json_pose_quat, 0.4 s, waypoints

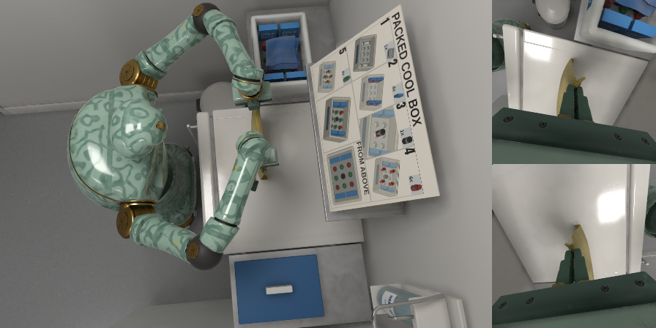R 531 -90 221, 15 0 -99, -99 -4 -15, 4. L 522 109 220, 13 1 -99, 99 4 13, 4. Base. Camera 470 -306 1277, 1 21 -98, 100 -5 0
{"right": {"position": [0.531, -0.090, 0.221], "rotation": [0.052, -0.719, 0.691, -0.054], "gripper": 0.004}, "left": {"position": [0.522, 0.109, 0.220], "rotation": [0.043, 0.692, 0.718, 0.052], "gripper": 0.004}, "base": [0.000, 0.000, 0.000]}

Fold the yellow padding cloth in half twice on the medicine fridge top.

{"right": {"position": [0.505, -0.091, 0.189], "rotation": [0.048, -0.718, 0.693, -0.049], "gripper": 0.000}, "left": {"position": [0.496, 0.108, 0.188], "rotation": [0.035, 0.692, 0.719, 0.044], "gripper": 0.001}}
